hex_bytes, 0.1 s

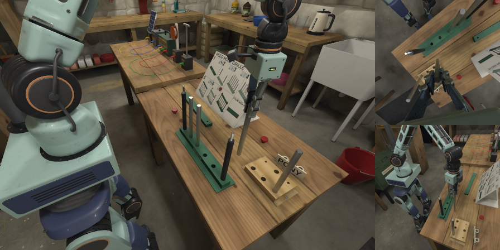R 197 323 451, 0 100 0, -12 0 99, 17. Base. Camera 621, -1 65 76, 100 1 0

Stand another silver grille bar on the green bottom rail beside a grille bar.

90A888831800800800FF2800800800
